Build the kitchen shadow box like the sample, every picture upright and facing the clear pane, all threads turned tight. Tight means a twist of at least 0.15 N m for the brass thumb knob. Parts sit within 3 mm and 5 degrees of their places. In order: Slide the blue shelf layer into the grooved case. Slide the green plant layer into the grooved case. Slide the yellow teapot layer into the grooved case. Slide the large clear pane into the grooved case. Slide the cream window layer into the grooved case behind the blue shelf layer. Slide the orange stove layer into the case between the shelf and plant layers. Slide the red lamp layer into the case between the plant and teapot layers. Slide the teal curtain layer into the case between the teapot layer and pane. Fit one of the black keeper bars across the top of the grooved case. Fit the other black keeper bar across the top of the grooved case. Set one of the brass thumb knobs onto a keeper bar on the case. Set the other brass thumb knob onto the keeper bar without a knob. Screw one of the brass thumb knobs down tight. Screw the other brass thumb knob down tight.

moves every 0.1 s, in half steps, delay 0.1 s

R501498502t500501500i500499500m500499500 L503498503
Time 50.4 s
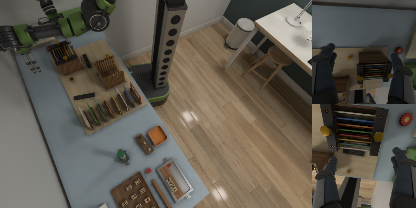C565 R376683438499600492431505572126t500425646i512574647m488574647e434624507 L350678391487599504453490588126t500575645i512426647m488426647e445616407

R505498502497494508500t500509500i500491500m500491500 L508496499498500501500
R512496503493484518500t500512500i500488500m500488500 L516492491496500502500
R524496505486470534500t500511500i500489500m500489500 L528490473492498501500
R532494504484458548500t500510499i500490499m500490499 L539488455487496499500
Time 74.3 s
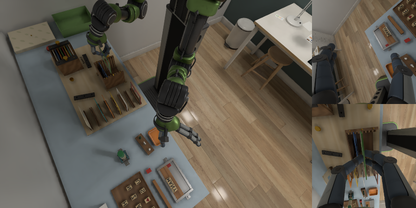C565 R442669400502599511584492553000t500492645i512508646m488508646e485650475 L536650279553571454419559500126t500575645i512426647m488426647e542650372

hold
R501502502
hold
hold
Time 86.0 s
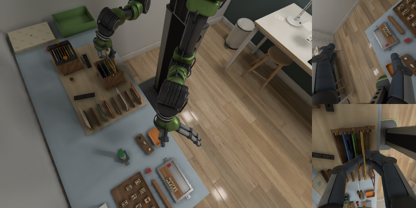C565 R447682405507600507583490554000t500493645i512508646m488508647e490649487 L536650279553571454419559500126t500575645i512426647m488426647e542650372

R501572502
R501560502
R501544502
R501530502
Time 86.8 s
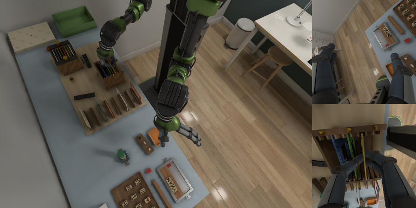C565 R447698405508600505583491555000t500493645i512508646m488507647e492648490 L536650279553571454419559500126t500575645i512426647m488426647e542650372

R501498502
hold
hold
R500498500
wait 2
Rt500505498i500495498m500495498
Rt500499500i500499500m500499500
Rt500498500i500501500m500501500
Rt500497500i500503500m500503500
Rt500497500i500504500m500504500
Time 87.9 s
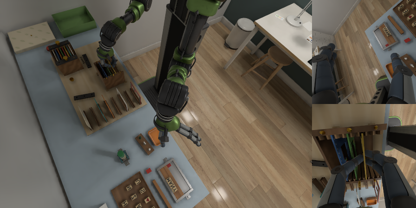C565 R447698405508600505583491555001t500491645i512509647m488509647e492648490 L536650279553571454419559500126t500575645i512426647m488426647e542650372

Rt500495500i500505500m500505500
Rt500495500
Ri500502500
Rt500495501
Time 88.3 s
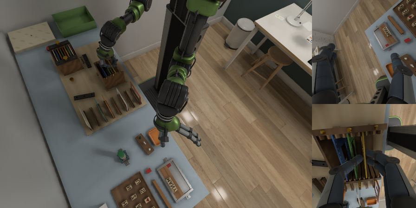C565 R447698405508600505583491555008t500488645i512514647m488513647e492648490 L536650279553571454419559500126t500575645i512426647m488426647e542650372

R501500502t500495501
R500484500t500494501
R501456497
R508436479t500495501m500500499
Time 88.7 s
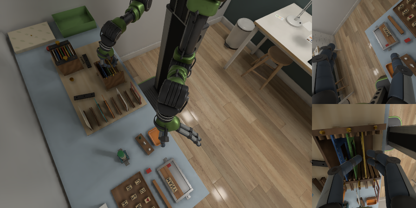C565 R447697405507600505583491555012t500485645i512514647m488514647e492648490 L536650279553571454419559500126t500575645i512426647m488426647e542650372

R523434451t500500501
R535450420t500502500
R544472399500502500500t500503500
R548490388
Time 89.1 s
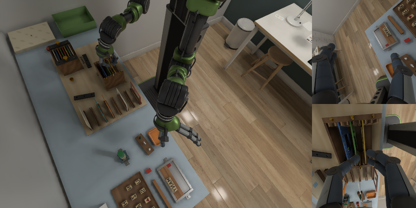C565 R450687397507600505583491555015t500482646i512514647m488514646e488650484 L536650280553571454419559500126t500575645i512426647m488426647e542650372

R550498383
R550502383498500501500
R550504383
R550510387
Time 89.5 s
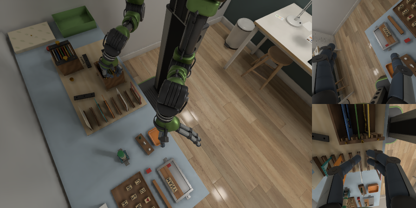C565 R458686377507600505584491554013t500484646i512514647m488514646e483650466 L536650279553571454419559500126t500575645i512426647m488426647e542650372

R546518393
R538526412
R527534441498502501500
R514534468
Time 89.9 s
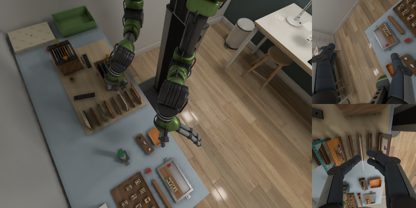C565 R466689357507600505584492554013t500484646i512514647m488514646e482647449 L536650279553571454419559500126t500575645i512426647m488426647e542650372

R506530489
R502520499
R502514504
hold
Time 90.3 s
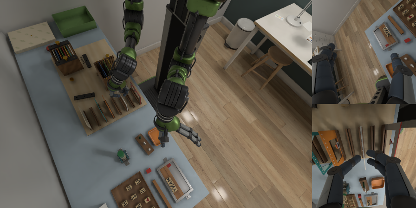C565 R467694353506600505584492553013t500484646i512514647m488514646e482647446 L536650279553571454419559500126t500575645i512426647m488426647e542650372

hold
hold
hold
hold
R497510508
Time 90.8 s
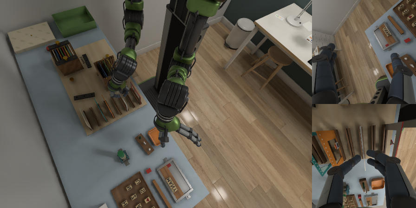C565 R468696353506600505584492553013t500484646i512514647m488514646e482647446 L536650279553571454419559500126t500575645i512426647m488426647e542650372

R493520514497498499500
R492526517
R494524516t500505500i500495500m500497501
R496520510500500500500t500506500i500494500m500496501
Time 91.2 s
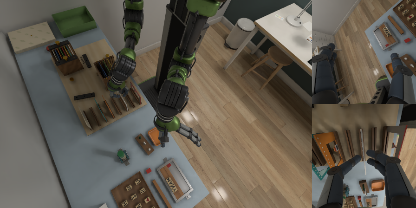C565 R466699355507600504584492554013t500484646i512514647m488514646e482647448 L536650279553571454419559500126t500575645i512426647m488426647e542650372

R499516507t500506500m500495500
Rt500506500i500494500m500494500
R501502502t500506500i500494500m500494500
Rt500501500i500499500m500494500
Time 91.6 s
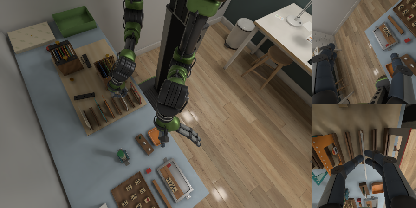C565 R466702355507600504584492554001t500491646i512509647m488509647e482648449 L536650279553571454419559500126t500575645i512426647m488426647e542650372

Rt500504498i500496498m500497498
Rt500509495i500493496m500495496
R501496502t500512494i500491496m500493496
R501468502
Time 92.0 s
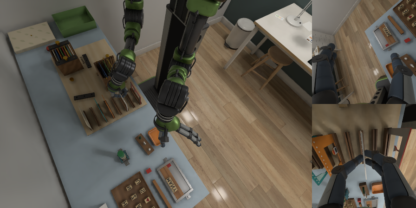C565 R466702355507600504584492554000t500492646i512508647m488508647e482647449 L536650279553571454419559500126t500575645i512426647m488426647e542650372

R501436502i500490496m500492497
R502402504
R499384509
R496376521
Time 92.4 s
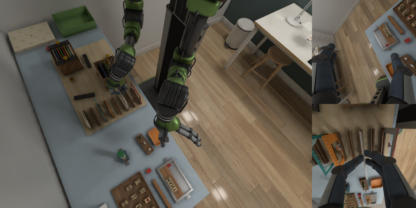C565 R466690355507600504584492554000t500492645i512507647m488508647e482647449 L536650279553571454419559500126t500575645i512426647m488426647e542650372

R490378539
R485396567503500501500
R478420592505500502500
R474452613508500503500
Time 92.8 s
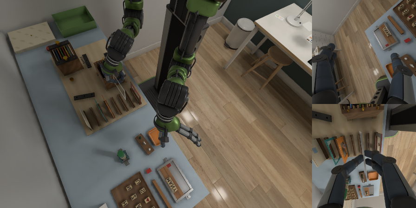C565 R464670363506600504584493554000t500492645i512507647m488508647e482647449 L536650279553571454419559500126t500575645i512426647m488426647e542650372

R471476625508500503500
R469494631506500504500
R469502631506500504500
R470504628506500504500
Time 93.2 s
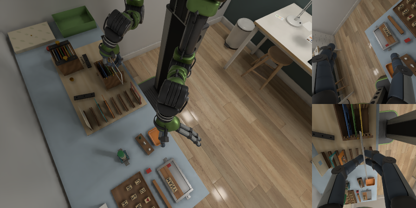C565 R460666381505600507584492554000t500492645i512507647m488508647e482650463 L536650279553571454419559500126t500575645i512426647m488426647e542650372

R472504618506500504500
R479502598506500504500
R484504574
R490508543
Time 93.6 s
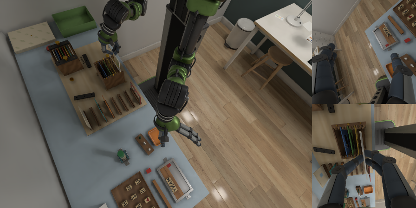C565 R454667404502599510584492553000t500492645i512507647m488508647e486650481 L536650279553571454419559500126t500575645i512426647m488426647e542650372

R495514519
R500516504
R503514501
R503510501
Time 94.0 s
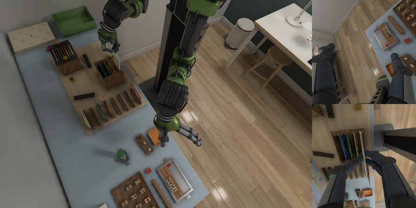C565 R453669407502599511584492553000t500492645i512507647m488508647e487649486 L536650279553571454419559500126t500575645i512426647m488426647e542650372

hold
hold
hold
R501506502502504499500
R499512503503506497500
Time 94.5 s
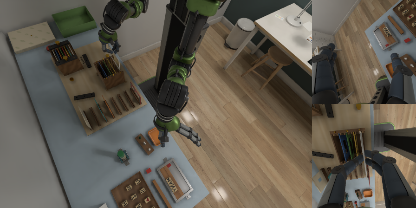C565 R454670407502599511584492553000t500492645i512507647m488508647e487649487 L536650279553571454419559500126t500575645i512426647m488426647e542650372

R499516503
R501514502
R504514500
R506514498
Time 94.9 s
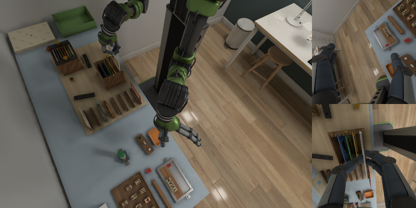C565 R453672407504599512585490551000t500492645i512507647m488508647e487649486 L536650279553571454419559500126t500575645i512426647m488426647e542650372

R506514498
R503516501
R499522507495500498500
R495528513489500494500
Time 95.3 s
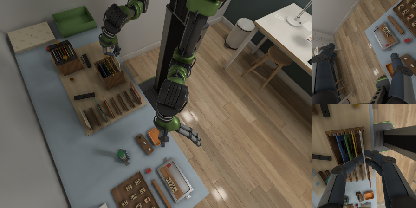C565 R454675407504599513585490551000t500492645i512507647m488508647e487649487 L536650279553571454419559500126t500575645i512426647m488426647e542650372

R494538516488500492500
R494548516489500494500
R496564510492500497500
R498574505
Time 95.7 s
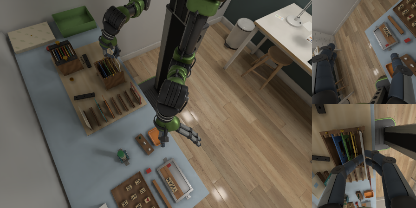C565 R453681408507599508585490552000t500492645i512507647m488508647e491648493 L536650279553571454419559500126t500575645i512426647m488426647e542650372

R501572502
R501560502
R501544502
R501530502
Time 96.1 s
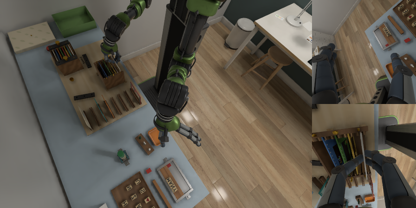C565 R452694409508600505585490552000t500492645i512507647m488508647e492647496 L536650279553571454419559500126t500575645i512426647m488426647e542650372

R501518502
hold
hold
hold
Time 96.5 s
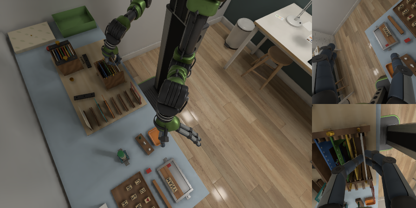C565 R452698409508600505585491552000t500492645i512507647m488508647e492647496 L536650279553571454419559500126t500575645i512426647m488426647e542650372

Rt500508497i500493497m500494497
Rt500503499i500497499m500498499
Rt500499500i500501500m500501500
Rt500498500i500502500m500502500
Rt500497500i500503500m500503500
Rt500496500i500504500m500504500
Rt500494500i500505500m500505500
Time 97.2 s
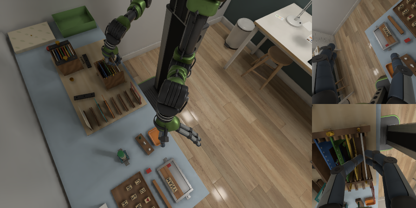C565 R452699409508600505585491552003t500490646i512510647m488510647e492647496 L536650279553571454419559500126t500575645i512426647m488426647e542650372

Rm500503500
Rt500494500
R501500502t500494501
R500494500t500494501
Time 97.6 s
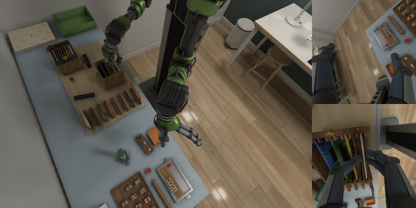C565 R453698409508600505585491552010t500487645i512514647m488514647e492647497 L536650279553571454419559500126t500575645i512426647m488426647e542650372

R499468498
R496442491t500494502
R484432463t500498501
R473438431t500502500
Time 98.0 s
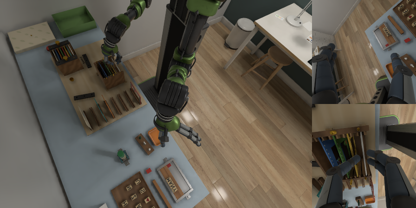C565 R452694408508600505585491552015t500482646i512514647m488514647e492647496 L536650279553571454419559500126t500575645i512426647m488426647e542650372

R462460401
R458480385
R455494380
R454500378498498501500
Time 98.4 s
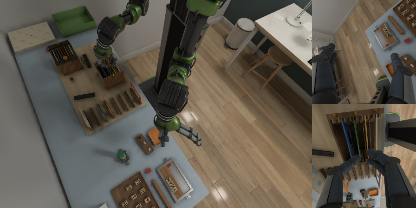C565 R447686393508600505585491552014t500483646i512515647m488514647e486650478 L536650279553571454419559500126t500575645i512426647m488426647e542650372

R455500380t500501500
R453500381
R453498381
R453498381
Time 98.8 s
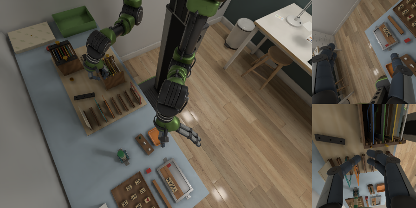C565 R439686374508600505585491553013t500484646i512514647m488514647e478649457 L536650279553571454419559500126t500575645i512426647m488426647e542650372

R455498380499498503500
R455500380
R455500380
R453504381
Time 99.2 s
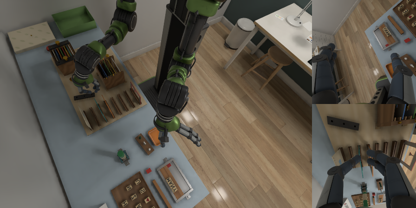C565 R430687350507600506584491553013t500485646i512514647m488514647e470642437 L536650279553571454419559500126t500575645i512426647m488426647e542650372

R456512386496500502500
R460520395
R471530421
R481534451
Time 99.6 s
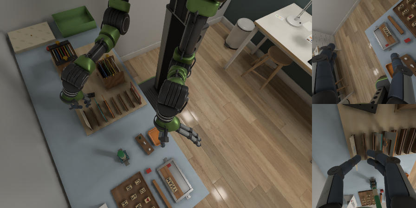C565 R422689329507600505584491553013t500485646i512515647m488514647e463630417 L536650279553571454419559500126t500575645i512426647m488426647e542650372

R491532480
R498526494
R501516502
R502510504
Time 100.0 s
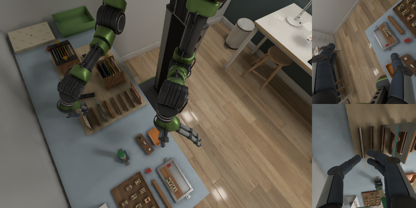C565 R419694322507600505584492553013t500485646i512514647m488514647e460622409 L536650279553571454419559500126t500575645i512426647m488426647e542650372

hold
R500502504
hold
hold
